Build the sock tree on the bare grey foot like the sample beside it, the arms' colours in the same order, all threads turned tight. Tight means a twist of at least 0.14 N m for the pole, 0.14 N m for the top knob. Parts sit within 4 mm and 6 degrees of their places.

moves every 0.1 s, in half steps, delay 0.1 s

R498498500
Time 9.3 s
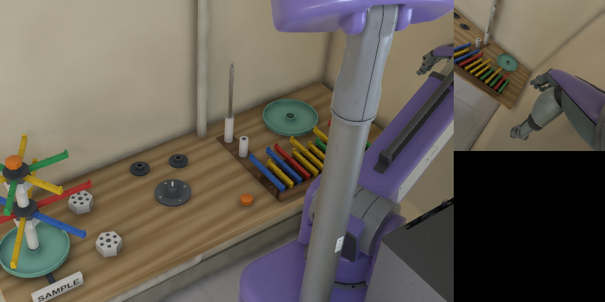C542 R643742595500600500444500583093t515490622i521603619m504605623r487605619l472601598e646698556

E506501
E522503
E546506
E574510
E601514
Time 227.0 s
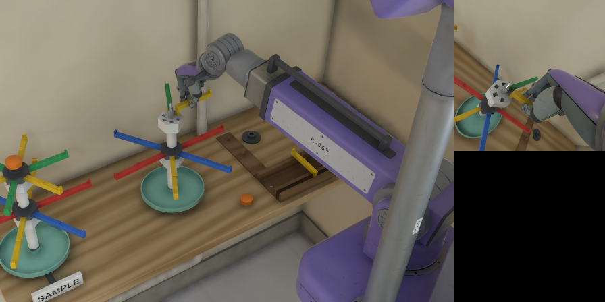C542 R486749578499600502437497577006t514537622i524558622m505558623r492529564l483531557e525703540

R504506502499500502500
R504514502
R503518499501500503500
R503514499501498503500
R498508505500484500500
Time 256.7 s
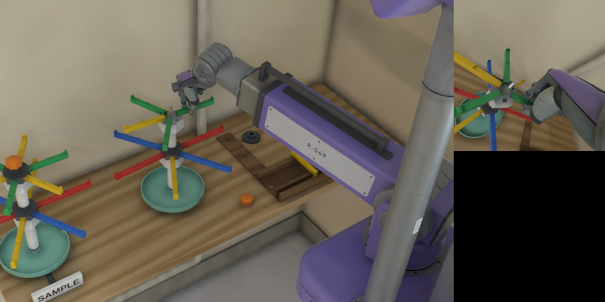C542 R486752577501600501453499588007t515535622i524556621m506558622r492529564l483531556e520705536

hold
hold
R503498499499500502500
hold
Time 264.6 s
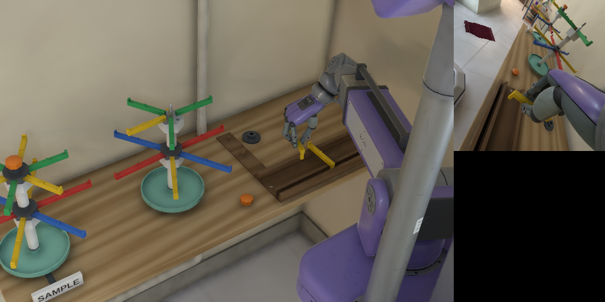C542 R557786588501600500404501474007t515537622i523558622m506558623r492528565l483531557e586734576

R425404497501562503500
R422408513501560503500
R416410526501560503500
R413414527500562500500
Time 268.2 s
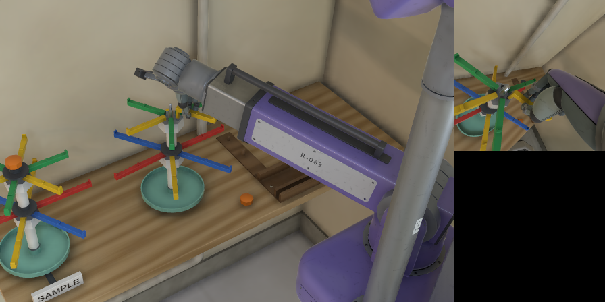C542 R487746564502600502539498592006t515537622i523558622m506558623r492528564l483531556e501700524

R505510502
R505510502
R504510502
hold
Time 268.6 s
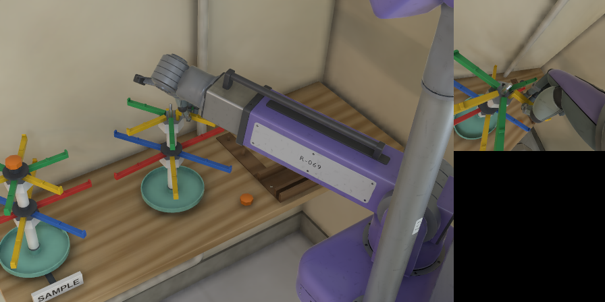C542 R488748564503600504539496592006t515537622i523558622m506558623r492528564l483531556e501702523

hold
hold
hold
R502506501
R500514500499500497500
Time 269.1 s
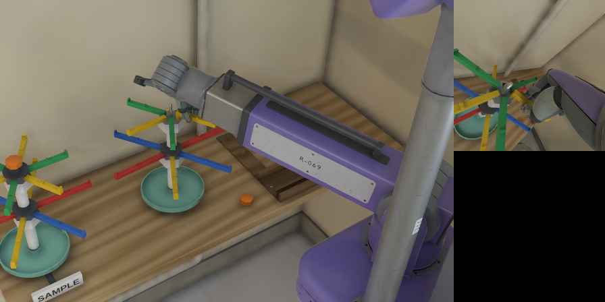C542 R488749564503600504539496592006t515537622i523558622m506558623r492528564l483531556e501703523

R500516500
R502514501
R504508502500498500500
R505502502500494500500
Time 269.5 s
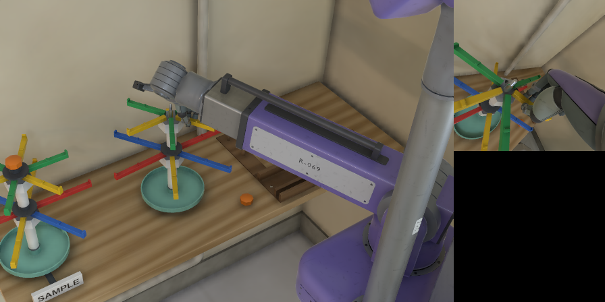C542 R488753564504600503539496592006t515537622i523558622m506558623r492528564l483531556e500706523

hold
hold
hold
R502498501501500503500t501510496i500496499m499494497r500500499
Rt501500500i500499500m501500500r500500501
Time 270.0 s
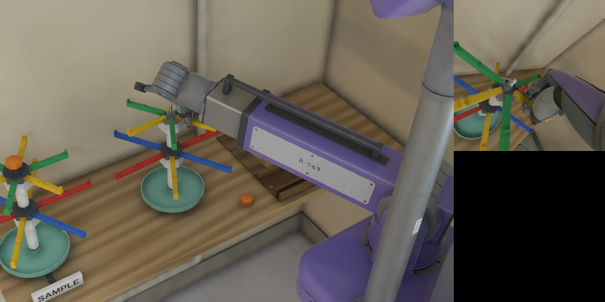C542 R488753565504600503536496593006t515537622i523558622m506558623r492528564l483531556e501706523

Rt500499500i500501500m500501500r499500500
Rr500500499
Rt500500499i500501501m500501500r500500499
Ri500502501m500501500
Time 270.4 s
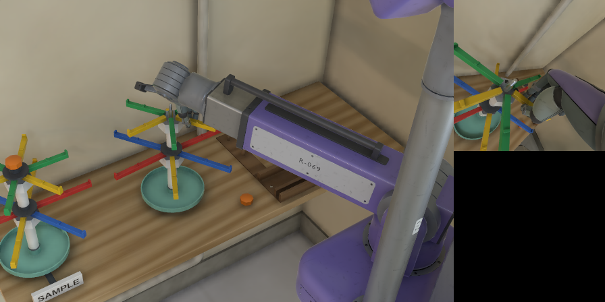C542 R488753565503600504536496593010t515534622i524560622m507560623r492528565l483531557e502706523

R503494499t500497500i500504501m500503500
R504486500499498497500t500497500
R515470505499490497500t500498500i500502500r500500502l500500502
R529458513500478500500m500501500r500501506l500500508
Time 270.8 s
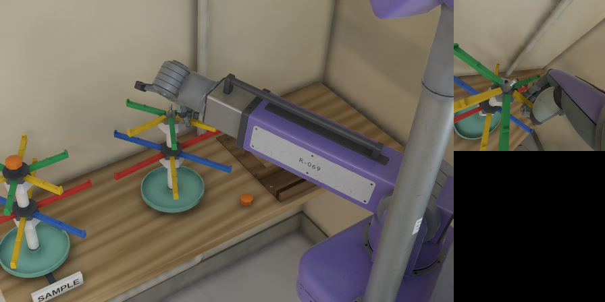C542 R488752565504600503536495593015t515532622i524563623m507562623r492528565l483531557e501705523

R551452527499456502500m500501500l500500506
R565458545499436502500r499502509l500501508
R563474570499428502500t500500501
R552490589499426502500r499502505l500502504
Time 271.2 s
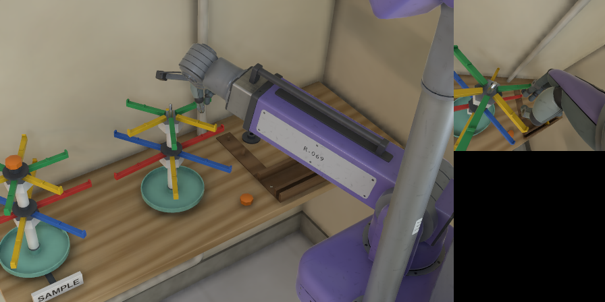C542 R497743570503600503507497600016t515532621i524563623m507563623r492529572l482531563e517698526

R555514597500426500500r500501503l500501502
R569532590500428500500r500501502l500501502
R585548573499432502500
R595556556501436503500l500500503
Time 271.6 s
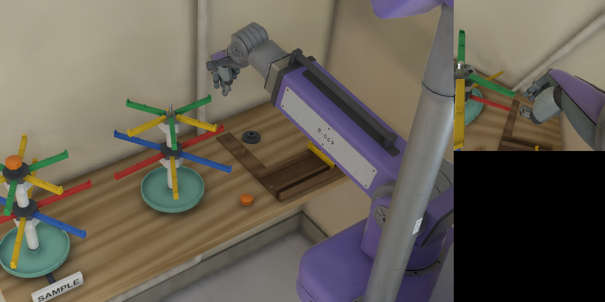C542 R509745589501600503455498589017t515532622i524563623m507563623r491531577l482533567e539700545

R603564535501440503500
R604566518500440500500l500500501
R603568500500442500500l500500501
R600568488500442500500
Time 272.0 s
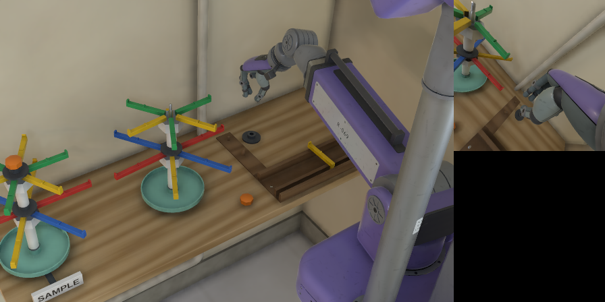C542 R529758597499600502421498561017t515532622i524563623m507563623r491532578l482533570e563710558

R597568473499440497500
R596568466499438497500
R592568480499436497500
R591572501499434497500
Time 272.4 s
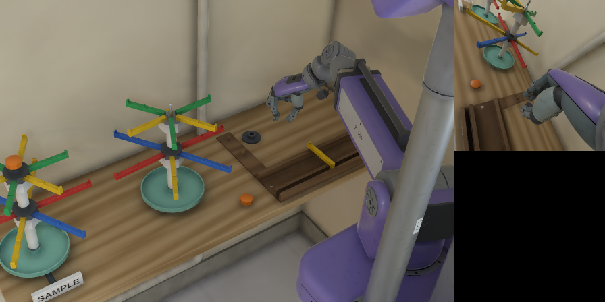C542 R550773592498600502403498523017t515532622i524563623m507563623r491532578l482533570e583722564

R589576520498430495500
R588578528498430495500
R585578531497432497500
R578576531499436497500
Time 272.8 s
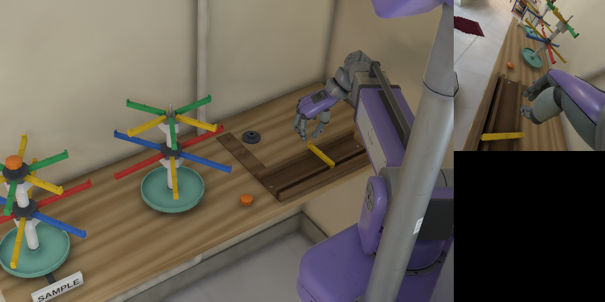C542 R569789595498600501403499474017t515532622i524563623m507563623r491532578l482533570e596735580

R556568523500454496500
R530556511500474496500
R514534504
hold
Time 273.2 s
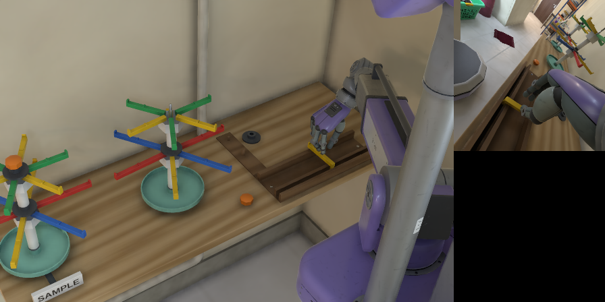C542 R581803599499600500417499444017t515532622i524563623m507563623r491532578l482533570e601747593

hold
hold
hold
hold
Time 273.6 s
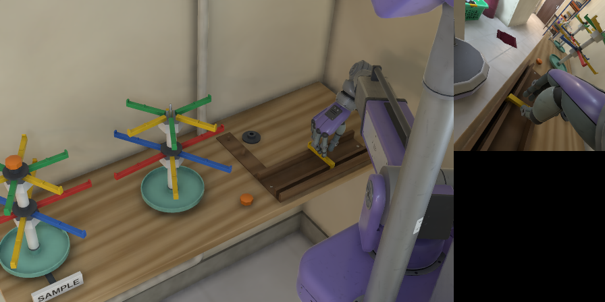C542 R581805600500600500418500443017t515532622i524563623m507563623r491532578l482533570e601749594

R498498499
R496498498
hold
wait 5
R500508500500498500500
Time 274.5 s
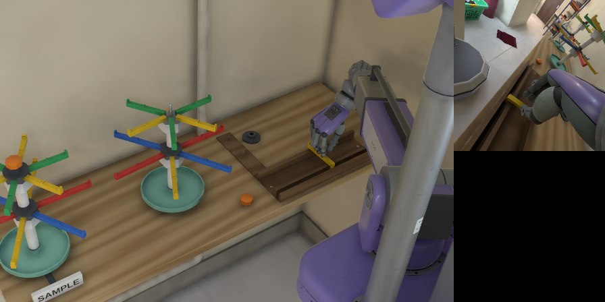C542 R581805600500600500418500443017t515532622i524563623m507563623r491532578l482533570e601748594

R499518497500496500500
R499524497
R501524498
R502518501499500497500
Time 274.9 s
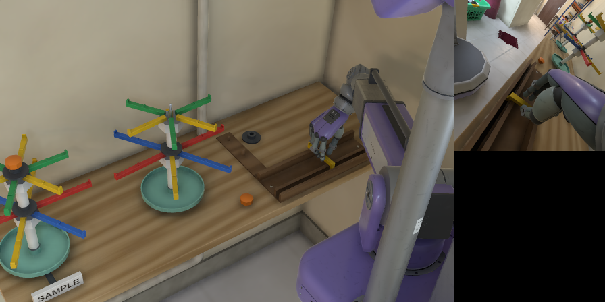C542 R581809599500600500419500441017t515532622i524563623m507563623r491532578l482533570e600751594

R502512501
R500506500498500499500
hold
hold
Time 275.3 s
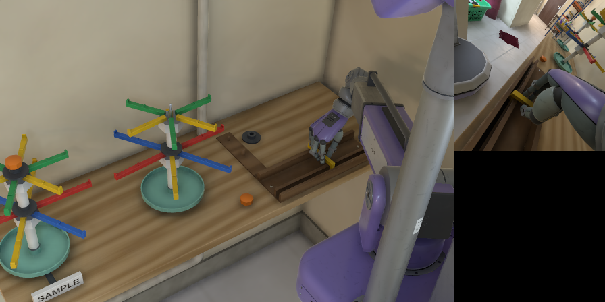C542 R581811599501600499419500441017t515532622i524563623m507563623r491532578l482533570e600754595

R500498500502500501500t500502500m500498500
Rt500506500i500497500m500495500
R501498498502500501500m500495500
Rt500505500i500497500m500495500
Rt500500499i500497499m500500499
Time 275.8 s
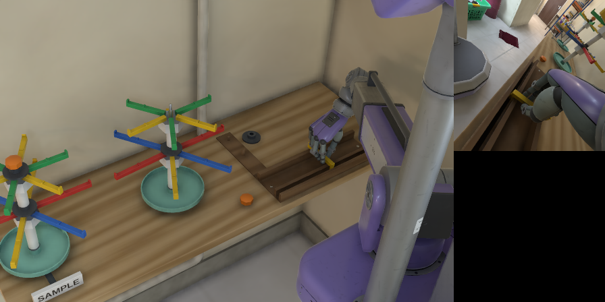C542 R581811600500600500419500441010t515535623i524562623m507560623r491532578l482533570e600754595

Rt500500499i500499500m500500499
Rt501510496i499497499m499494497r500499498l501500500
Rt502519493i499494499m499490497r500499496l501499497
Rt503524490i498489497m499487495l501499496
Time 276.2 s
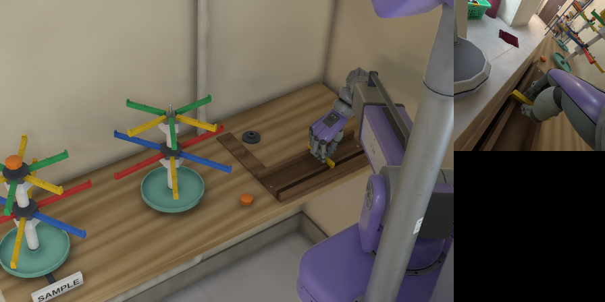C542 R581811599500600500419500441009t515535622i524560622m506560623r491531578l482532570e600754595

Rr500499496l502499496
Ri498488497r500499496l502500496
Rr500499496l501500496
Rr500499496l501499496
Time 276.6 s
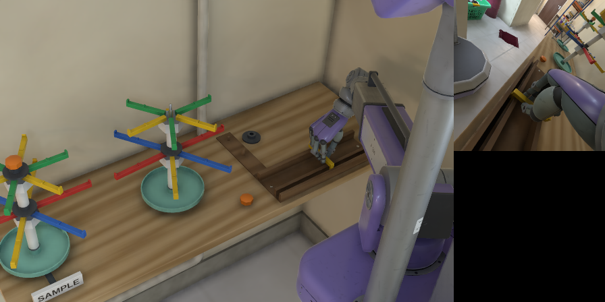C542 R581811599500600500419500441007t515537622i523560622m506558623r491530574l483531565e600754595

Ri499490497r500499496l500499496
Rr500499496l500500496
R500494500r500499496l500500497
R496464498r500499496
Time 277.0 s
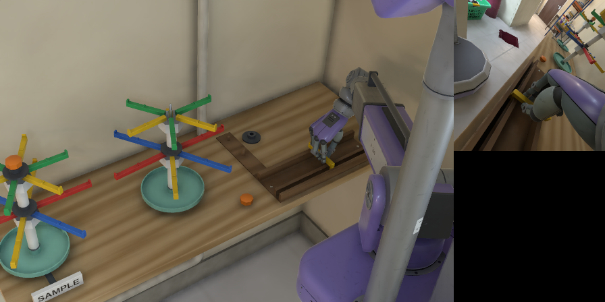C542 R581811599500600500419500441006t515537622i524559622m506558623r492529570l483531559e600754595

R487432494r500500496l500500499
R459416479505498498500
R425414466509498495500
R405416462509498495500r500500497
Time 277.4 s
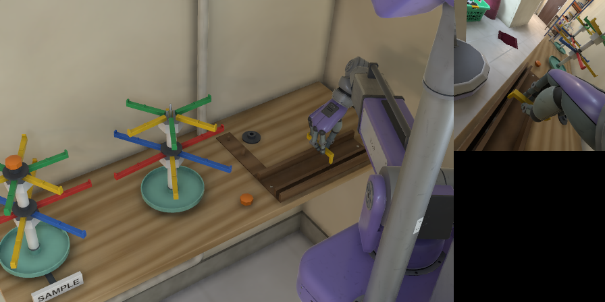C542 R577800598501600501419502441006t515537622i524559622m506558623r492528566l483531557e597744592

R399418466507502499500
R400420475506508501500
R399420481504510502500
R399420486502512505500
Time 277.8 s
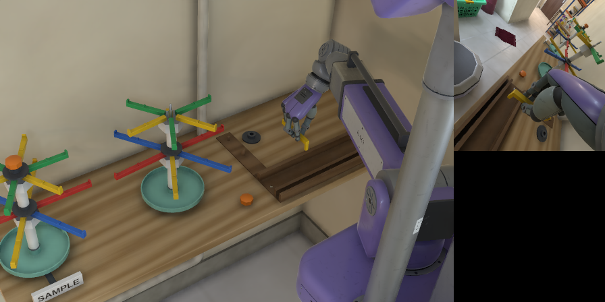C542 R556782591504600508418507443006t515537622i524559622m506558623r492528565l483531557e579728582

R396420487504516506500
R397420489504518506500
R398418492503518508500
R398418494503518508500
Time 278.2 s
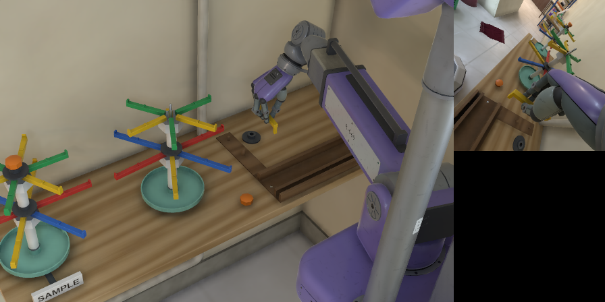C542 R535766589503599510413507452006t515537622i524559622m506558623r492528565l483531557e563714576

R395422495501518507500
R392426496501518507500
R388432496499520506500
R384442494498522504500
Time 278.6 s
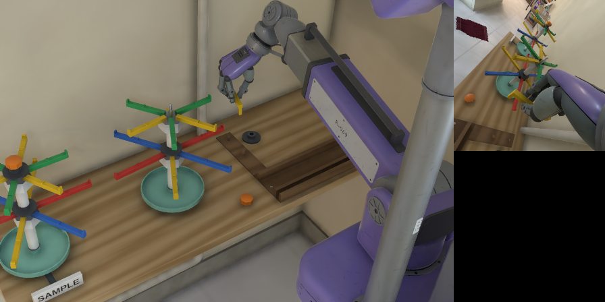C542 R512749587500599511407504463006t515537622i524559622m506558623r492528565l483531557e547701573

R379456496494522504500
R376480497490524502500
R383506496486522502500
R414524486488518501500
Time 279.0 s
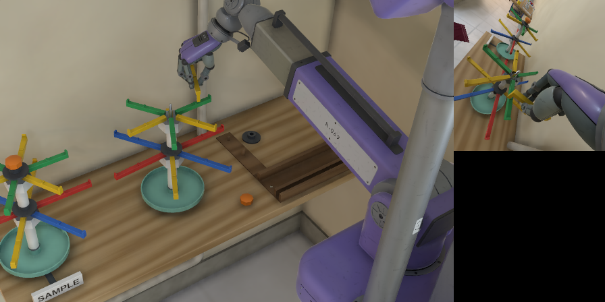C542 R487740586501600507402502479006t515537622i524559622m506558623r492528565l483531557e527694572

R451532478492512503500
R481522483
R496508494
R502500501500500500500
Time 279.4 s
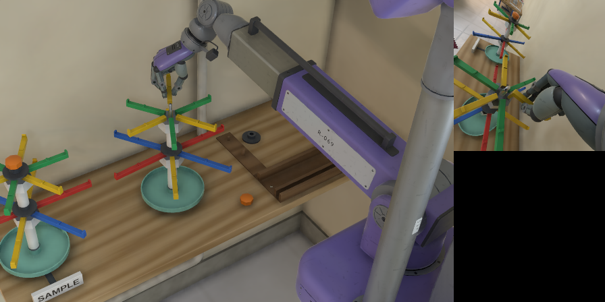C542 R474745582500600500401500487006t515537622i524559622m506558623r492528565l483531557e517698570

hold
hold
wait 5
R504496500
hold
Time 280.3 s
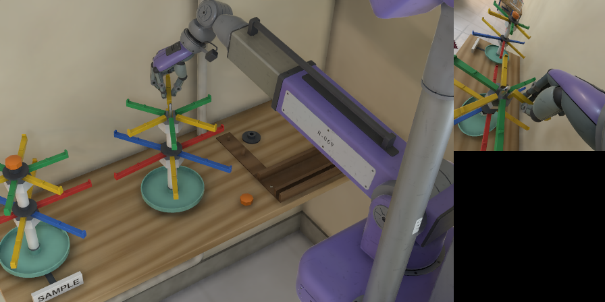C542 R474746582500600500401500487006t515537622i524559622m506558623r492528565l483531557e516699570

hold
hold
R506502501501496507500
R510504502502492510500
